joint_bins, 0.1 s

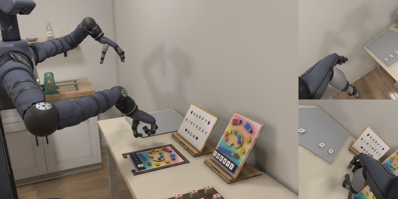R joints 42 67 -53 113 46 -61 45, 527 -319 31, 0 0 -100, 100 4 0, 10, tips 18 29 107, 18 65 108, 7 43 74, -10 40 66, -21 39 59. L joints 98 49 -71 120 72 -96 67, 498 168 280, 0 0 -100, -100 0 0, 96, tips 15 12 123, 21 -106 124, 4 -106 125, -13 -107 122, -28 -104 102. Torso joints 633. Camera 254 -1282 495, 28 91 -29, 95 -30 -4

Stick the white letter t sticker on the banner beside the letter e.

132 115 126 124 121 120 131 27 128 128 128 128 128 128 128 128 128 128 128 128 128 128 128 128 128 128 128 128 128 128 255 128 128 128 128 128 128 128 128 128 128 128 128 128 128 128 128
